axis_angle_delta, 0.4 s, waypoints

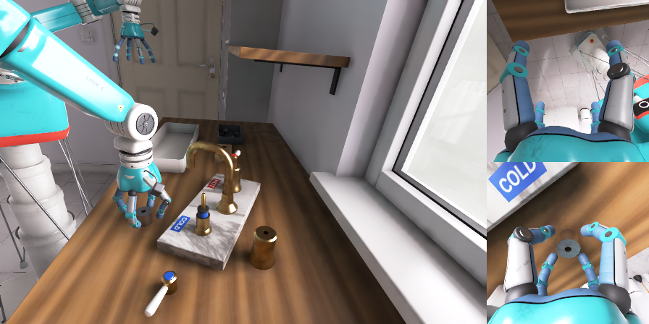R 186 -521 26, 0 -1 -100, -72 69 -1, 54, tips 0 -34 123, 34 0 123, 0 34 123, -34 0 123. L 412 74 298, 0 0 -100, 0 -100 0, 126, tips 0 73 123, 73 0 123, 0 -73 123, -73 0 123. Base. Camera 46 -966 379, 63 64 -44, 74 -67 9

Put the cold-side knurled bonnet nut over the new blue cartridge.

right position: 0.0 0.0 -0.4; rotation: -0.39 -0.73 -0.57 0.1; gripper: 4.0; thumb: 0.0 0.7 0.0; index: -0.7 0.0 0.0; middle: 0.0 -0.8 0.0; ring: 0.7 0.0 0.0
left position: 0.0 0.0 0.0
base: 0.0 0.0 0.0
